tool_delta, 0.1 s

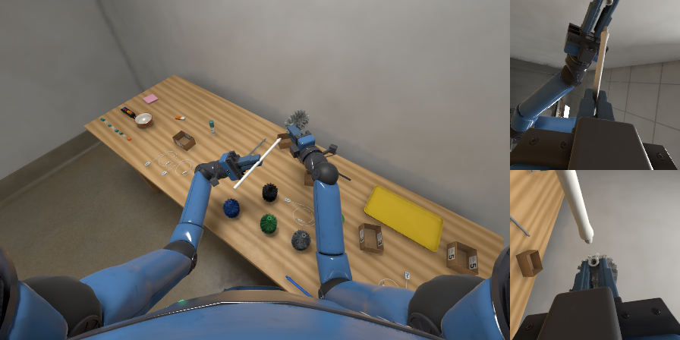R 134 526 542, -31 13 94, -16 -98 8, 15. L 9 538 415, 89 -46 -8, -42 -86 28, 9. Base. Head 0 55. Camera 1716, 0 82 57, 100 0 0

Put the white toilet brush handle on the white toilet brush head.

R500500500500500500485 L518500511500500500491 B500500500 E499500
